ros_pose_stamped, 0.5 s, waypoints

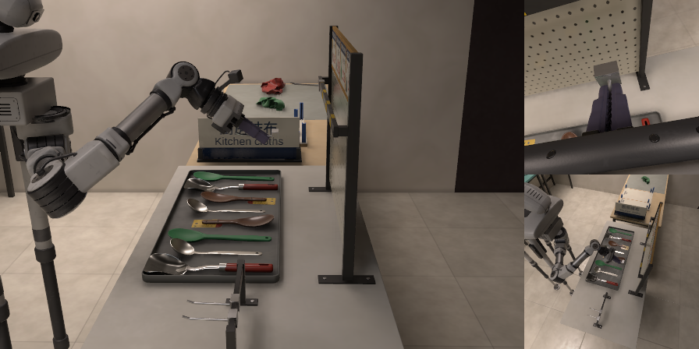R 790 -106 318, 80 0 -60, 0 -100 0, 3. Base. Camera 841 -1394 686, -4 94 -34, 100 4 -1
pose: {position: {x: 0.7896, y: -0.1065, z: 0.3178}, orientation: {x: 0.894, y: -0.001, z: 0.448, w: 0.002}}
gripper: {position: 0.0033}
base: {forward: 0.0000, left: 0.0000, turn_left: 0.000}

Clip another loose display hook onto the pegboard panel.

pose: {position: {x: 0.8403, y: 0.0783, z: 0.3807}, orientation: {x: 0.896, y: -0.001, z: 0.443, w: 0.003}}
gripper: {position: 0.0003}
base: {forward: 0.0000, left: 0.0001, turn_left: 0.000}
